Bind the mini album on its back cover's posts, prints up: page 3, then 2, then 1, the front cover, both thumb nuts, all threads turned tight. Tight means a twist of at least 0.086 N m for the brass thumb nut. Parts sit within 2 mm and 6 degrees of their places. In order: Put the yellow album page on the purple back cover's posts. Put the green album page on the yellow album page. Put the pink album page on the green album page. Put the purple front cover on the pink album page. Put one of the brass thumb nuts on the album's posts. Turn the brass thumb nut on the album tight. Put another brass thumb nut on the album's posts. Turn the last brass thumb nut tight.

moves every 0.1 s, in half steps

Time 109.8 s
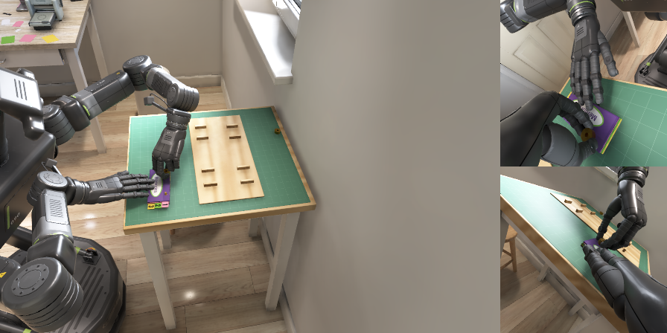C544 R417701411513597522582477552030t555604575i527643597m504654602r482645597l460623585e422648315 L449689431500600499534501594011t520466624i524439625m507440625r490457556l478458551e416657514

L499498497500526500500t493473488m499513494
L501498498500530500500e519496483
L501498498501528498500
L501498498501518498500t491473487
L498498499
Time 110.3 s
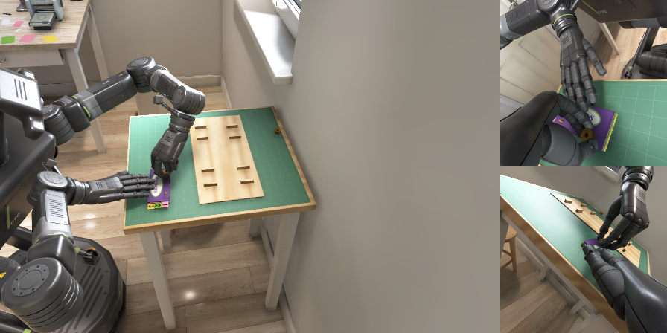C544 R417701411513597522582477553030t555604575i527643597m504654602r482645597l460623585e422648315 L449689431501600499553501585011t520466624i524439625m506440625r490457556l478458551e420657510

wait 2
Rm500487512 L498496499t495486495i499508497m500507497
L498494499t501500500i500500501m500501500
L498492499t500501500i500499500m500499500
L500486500t499501500i500499500m500498500
L500474500502498501500t499501499i500498499m500498499
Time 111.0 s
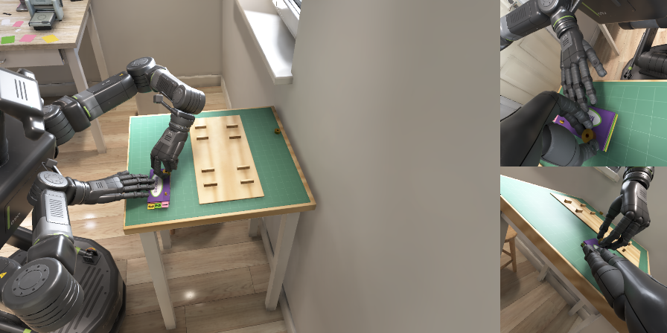C544 R417701411513597522582477552030t555604575i527643597m505653602r483645597l460623585e422648315 L449688431501600499554501584016t520468624i525437626m506438625r490457556l478458551e420656510

L504466502502494501500t499502500i500498500m500498500
L512464508500484500500t498508500i500492500m500493500r500502504l501502502
Rm499488512 L522468515500470500500t497508501i499494500r500501503l501502503
L535482524501450503500t497506500m500495500r500502507l500502505e478492518
L545494531501436503500t497503500r500500504l500501504e471496524
